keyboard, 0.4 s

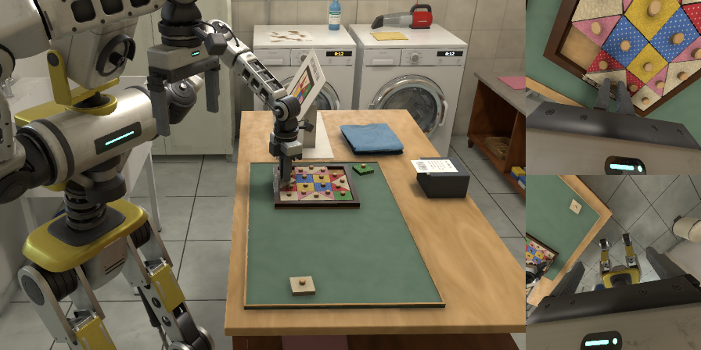R -123 305 770, 0 100 0, -56 0 -83, 110. L 60 693 1276, 0 100 1, 42 1 -91, 12. Base. Camera 743, 0 48 88, 100 1 0

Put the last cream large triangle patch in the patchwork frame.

L> f7 x12
